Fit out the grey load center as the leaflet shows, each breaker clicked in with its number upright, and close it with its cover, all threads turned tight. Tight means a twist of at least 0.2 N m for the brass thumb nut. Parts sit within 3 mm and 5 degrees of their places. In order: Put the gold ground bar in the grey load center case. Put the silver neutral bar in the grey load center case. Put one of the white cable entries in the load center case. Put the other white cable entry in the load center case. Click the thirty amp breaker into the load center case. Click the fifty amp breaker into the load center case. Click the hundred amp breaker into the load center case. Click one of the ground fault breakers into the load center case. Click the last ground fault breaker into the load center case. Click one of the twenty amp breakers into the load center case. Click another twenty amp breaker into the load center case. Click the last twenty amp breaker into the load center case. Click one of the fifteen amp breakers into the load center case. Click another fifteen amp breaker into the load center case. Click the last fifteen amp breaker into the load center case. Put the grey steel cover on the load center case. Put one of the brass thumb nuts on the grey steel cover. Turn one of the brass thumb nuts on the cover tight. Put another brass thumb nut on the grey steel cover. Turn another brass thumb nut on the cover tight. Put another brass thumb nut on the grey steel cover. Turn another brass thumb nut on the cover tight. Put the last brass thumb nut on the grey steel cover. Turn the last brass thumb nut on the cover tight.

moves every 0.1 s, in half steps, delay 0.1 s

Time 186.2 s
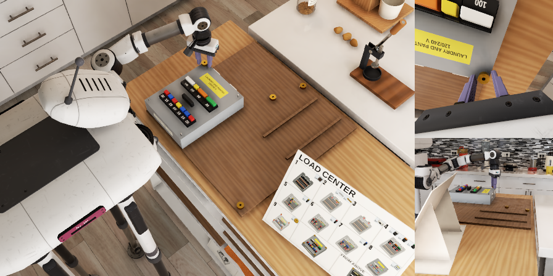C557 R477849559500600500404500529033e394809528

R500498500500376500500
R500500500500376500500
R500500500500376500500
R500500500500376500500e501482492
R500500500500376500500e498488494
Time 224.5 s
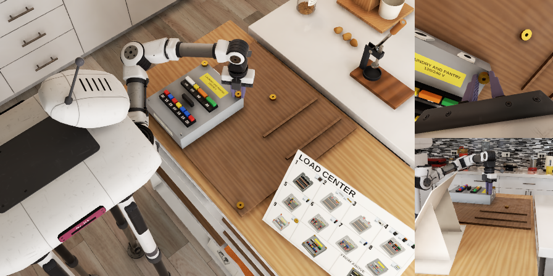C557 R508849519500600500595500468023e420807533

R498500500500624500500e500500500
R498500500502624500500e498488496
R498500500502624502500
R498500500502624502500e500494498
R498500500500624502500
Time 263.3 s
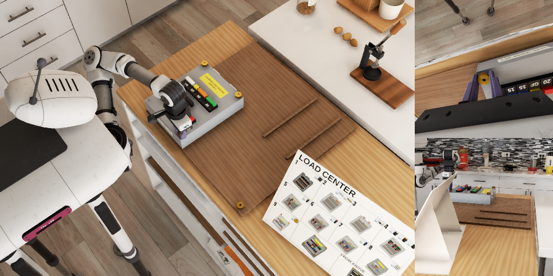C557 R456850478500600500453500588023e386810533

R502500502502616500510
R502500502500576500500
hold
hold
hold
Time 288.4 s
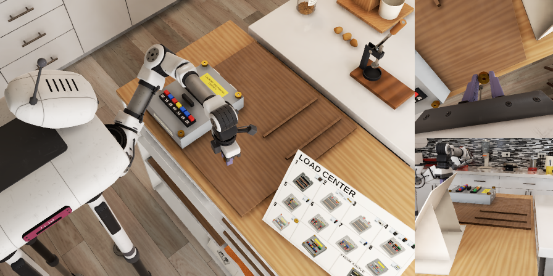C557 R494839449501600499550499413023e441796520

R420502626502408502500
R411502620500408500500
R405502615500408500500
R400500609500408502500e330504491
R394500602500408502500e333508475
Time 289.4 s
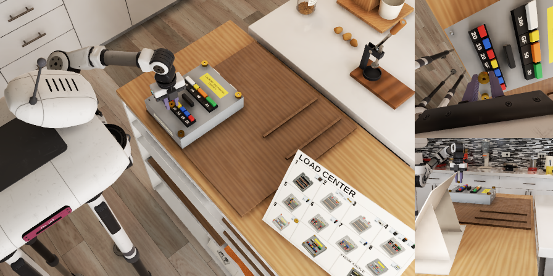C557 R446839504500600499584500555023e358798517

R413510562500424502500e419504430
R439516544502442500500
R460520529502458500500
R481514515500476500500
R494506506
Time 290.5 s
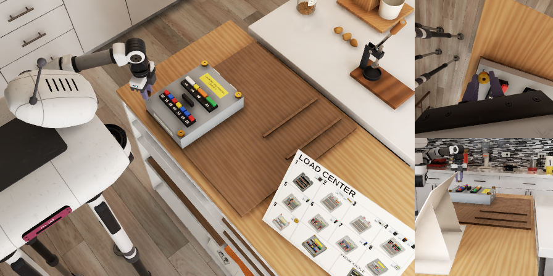C557 R425843518500600499535500594023e338800500

R500526500
R500520500
R500514500
R500512500
R500508500
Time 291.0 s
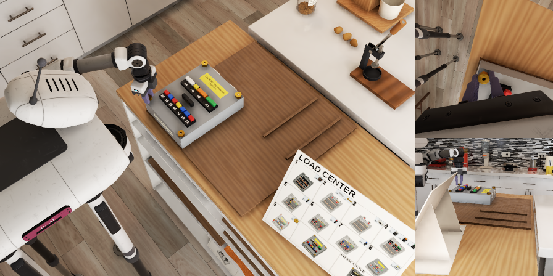C557 R425848518500600499535500594023e337802501

hold
hold
R500506500500550498500
R500506500500600498500
R500506500500626498500e502548524
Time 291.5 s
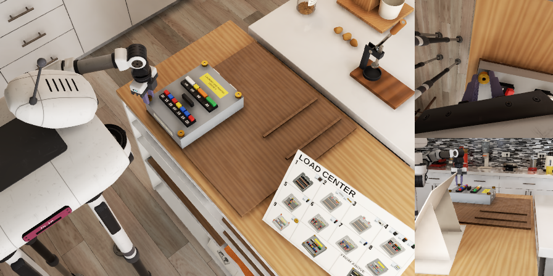C557 R425849518501600499554500584023e337804502

R500506500502628500500e501516508
R500506500502628500500e498494496
R500506500500628498500e498502498
R500506500500628498500e502508502
R500506500500628498500e498506500
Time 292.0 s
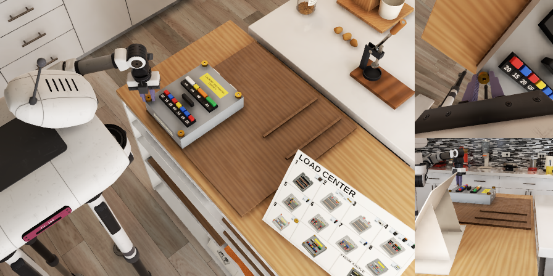C557 R425849518501600499599499489023e338809505

R500504500502628498500e500504500
R500504500502628498500e498502498
R500504500500628500500e500504502
R500504500500628500500e500500500
R500504500500628500500e500502502
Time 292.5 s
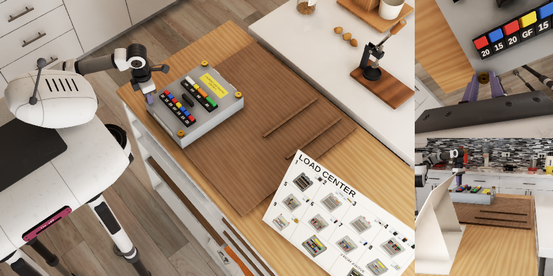C557 R425849518501600499534499406023e338809505

R500504500502628498500e502502500
R500504500502628498500e500504500
R500504500502630500500e498498498
R500504500500630500500e502500502
R500504500500628500500e500500500
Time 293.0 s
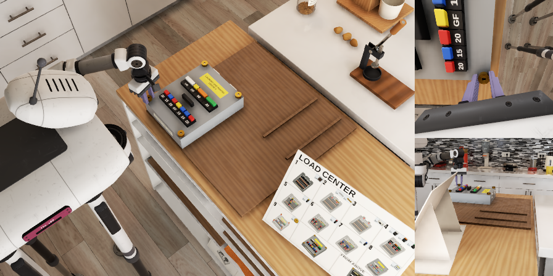C557 R425849518501600499431500428023e338809505

R500504500500628500500e498500500
R500504500502628498500e498498496
R500504500502628498500e496502498
R500504500502628498500e502510504
R500504500500628500500e502508504
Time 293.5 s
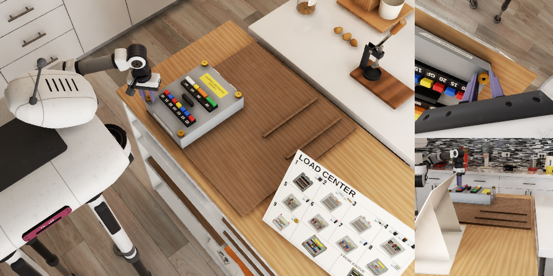C557 R425849518501600499405501530023e338809505

R500504500500620500510e503518510
R500504500500580500500
hold
hold
R500500500500494500500
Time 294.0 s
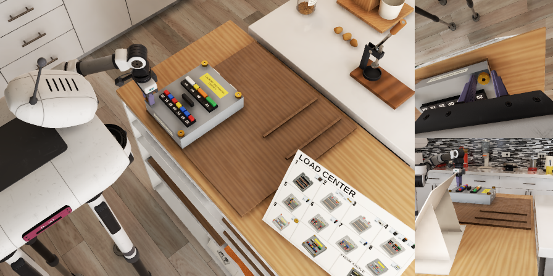C557 R425850518500600499445501584033e338813507

R500500500500452500500
R500500500500408500500e492444467
R500498500500382500500
R500498500500376500500e498446468
R500500500498376500500e499468480
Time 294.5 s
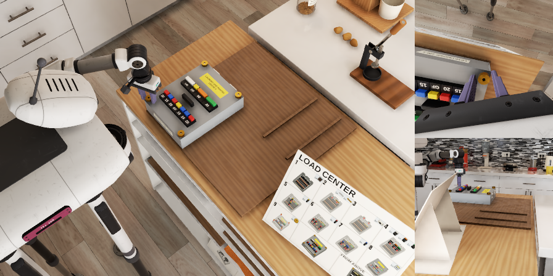C557 R425850518501600499410501544033e337804502

R500500500498376500500e501488492
R500500500498376500500e500498498
R500500500500376500500e500510504
R500500500500376500500e500498498
R500500500500376500500e500498498
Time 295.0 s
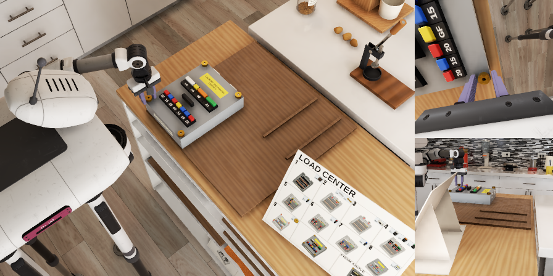C557 R425850518501600499426500432033e337800500

R500500500498376500500e500502500
R500500500498376500500e500506502
R500500500498376500500e500506502
R500500500500376502500e500496498
R500500500500376502500e500498500
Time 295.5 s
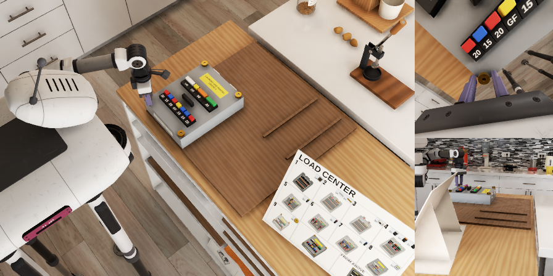C557 R425850518501600499526498403033e337800499

R500500500500376500500e500504502
R500500500500376500500e500504502
R500500500498376500500e500494496
R500500500498376500500e500494496
R500500500500376500500e500504502
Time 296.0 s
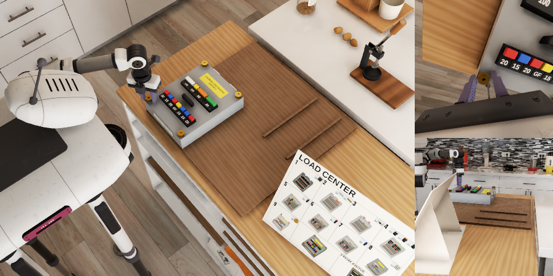C557 R425850518501600499595499468033e337800499

R500500500500376502500e502500502
R500500500498376500500e502500500
R500500500498376500500e502496498
R500500500500384500467e500506504
R500500500500424502500e501510508
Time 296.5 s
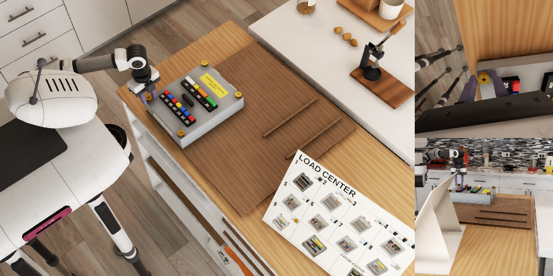C557 R425850518501600499565500576033e337800499

R500500500500468500500
hold
R500500500
hold
R500500500500508500500
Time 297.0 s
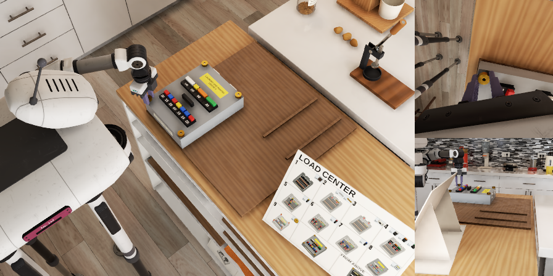C557 R425850518501600500545500589024e337801500

R500500500500548500500
R500500500500594500500
R500500500500620500500e502546528
R500500500500624500500e503528518
R500500500502624498500e504512506
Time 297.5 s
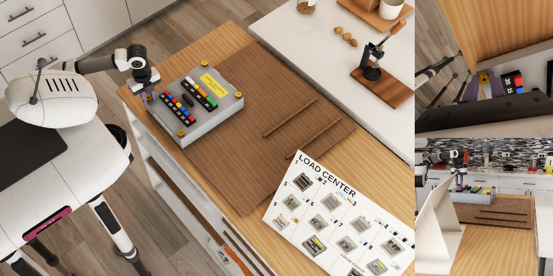C557 R425850518501600499590500544023e337808504

R500500500502624498500e500504500
R500500500500624498500e500502500
R500500500500624498500e500498498
R500500500500624498500e500498498
R500500500500624498500e498496496
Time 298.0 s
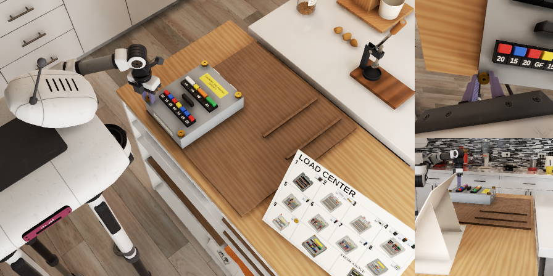C557 R425850518501600499580499441023e338810505

R500500500500624498500e500502500
R500500500500624498500e502508504
R500500500502624498500e500506502
R500500500502624498500e500494496
R500500500502624500500e500490496
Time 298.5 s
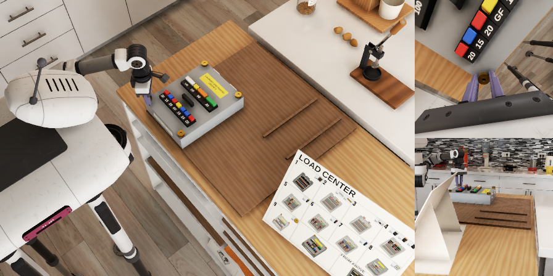C557 R425850518501600499496499400023e338810505

R500500500502624500500e502500502
R500500500502624500500e502502502
R500500500500624498500e500502500
R500500500500624498500e498504500
R500500500500624498500e500502500
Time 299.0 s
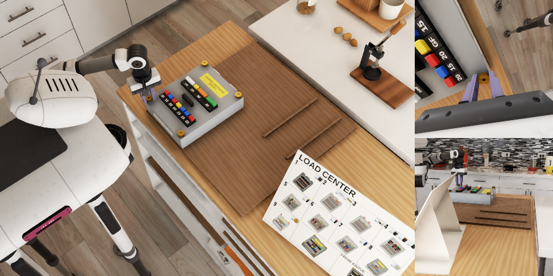C557 R425850518500600499409500458023e338809505

R500500500502626498500e500494496
R500500500502624498500e498496496
R500500500502624498500e502510504
R500500500500616500510
R500500500500576500500
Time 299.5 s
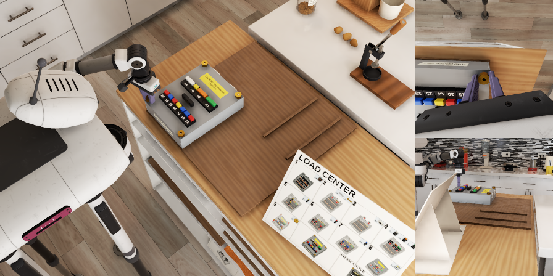C557 R425850518501600499427501569023e338810505

R500500500500532500500
hold
hold
hold
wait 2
R500498500500452500500e493466481
